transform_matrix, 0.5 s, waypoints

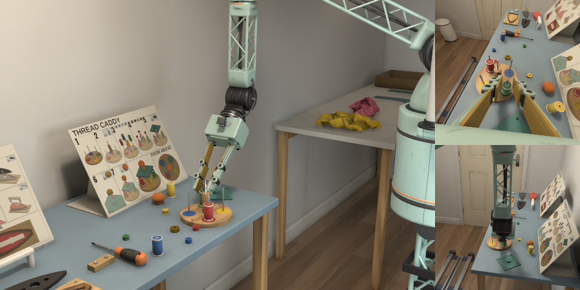R 590 487 83, -6 70 -71, 100 9 0, 33. Base. Camera -423 1753 713, 58 -76 -29, -80 -60 -1
matrix: -0.067 0.996 -0.063 0.590 0.711 0.092 0.697 0.487 0.700 0.002 -0.715 0.083; gripper: 0.033
base: 0.000 0.000 0.000

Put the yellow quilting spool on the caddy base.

matrix: -0.026 0.999 -0.025 0.622 0.717 0.036 0.697 0.482 0.697 0.000 -0.717 0.132; gripper: 0.047
